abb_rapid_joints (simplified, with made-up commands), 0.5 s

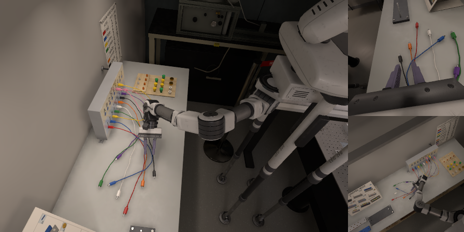R joints -47 100 116 97 108 101 -147, 740 185 896, -7 71 -70, 99 11 0, 29. Torso joints 679. Base. Camera 645 717 1760, 0 -67 -74, -99 -9 9
MoveAbsJ [-46.6,100.5,115.9,97.4,108.3,100.9,-146.6], v10, fine, tool0;
g_MoveTo 28.5;
Set_torso [679.3];
Set_base [0.0,0.0,0.0];

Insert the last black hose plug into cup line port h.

MoveAbsJ [-52.8,97.9,120.1,97.7,110.8,97.4,-148.3], v200, fine, tool0;
Set_base [0.2,-0.1,0.0];
